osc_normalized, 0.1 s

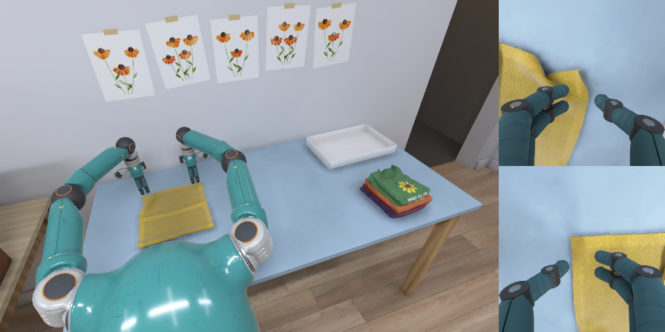R 680 -123 55, 1 1 -100, -100 1 -1, 32, tips 0 -25 146, 12 24 146, -12 24 146. L 677 110 66, 3 0 -100, 98 21 3, 32, tips 0 25 146, 12 -24 147, -12 -24 147. Base. Camera -340 -129 843, 77 -20 -60, -30 -95 -6

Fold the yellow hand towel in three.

[0.009, -0.003, -0.007, -0.003, 0.018, 0.013, 0.50, 0.000, 0.000, 0.000, 0.000, 0.000, 0.000, 0.000, 0.000, 0.000, 0.004, -0.008, -0.016, -0.005, 0.019, 0.085, 0.50, 0.000, 0.000, 0.000, 0.000, 0.000, 0.000, 0.000, 0.000, 0.000, 0.000, 0.000, 0.000]
